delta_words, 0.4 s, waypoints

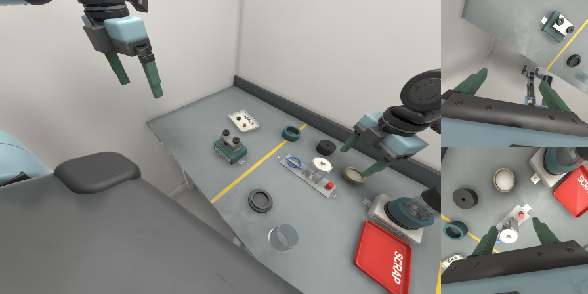R 381 335 245, -1 100 0, 14 0 -99, 74. L -189 163 336, 0 100 0, 85 0 -53, 110. Base. Camera 1291, 0 75 66, 100 0 0

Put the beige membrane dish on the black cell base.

R right 87 down 83 away 25 cw 19 tipright 1 L right 0
